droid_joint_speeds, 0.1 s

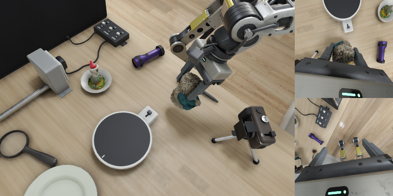R joints 121 8 -96 75 -60 96 -113, 431 13 346, 0 0 -100, 0 -100 0, 110. L joints 52 116 -66 116 92 -56 23, 310 530 162, 32 11 -94, 30 -95 0, 58. Torso joints 346. Camera 473 828 604, -10 -51 -86, -100 6 8

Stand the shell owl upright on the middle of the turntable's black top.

[0.00, 0.00, 0.00, -0.01, 0.00, 0.00, 0.00, 0.00, -0.10, -0.74, 0.44, -0.90, -0.08, -0.43, -0.26, 0.56, 0.000]
